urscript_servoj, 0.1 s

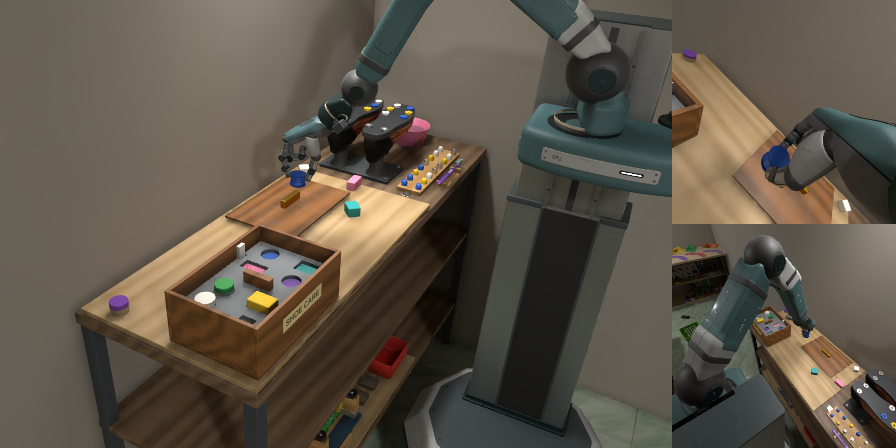R joints 75 43 111 -12 9, 232 -545 173, 10 -1 -99, 14 -99 2, 18, tips 15 24 124, 15 69 125, 6 44 63. Torso joints 770. Base. Camera 1328 76 774, -78 -37 -50, -45 89 4
servoj([1.3005, 0.7472, 1.9339, -0.2147, 0.1584])
rq_move(208)
set_thumb([0.015, 0.024, 0.124])
set_index([0.015, 0.069, 0.125])
set_middle([0.006, 0.044, 0.063])
set_torso([0.770])
set_base([0.000, 0.000, 0.0000])

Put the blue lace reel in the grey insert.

servoj([1.1791, 0.7620, 1.9043, -0.2060, 0.1685])
rq_move(248)
set_thumb([0.016, 0.038, 0.120])
set_index([0.017, 0.054, 0.122])
set_middle([0.006, 0.044, 0.062])
set_base([0.000, 0.000, 0.0005])
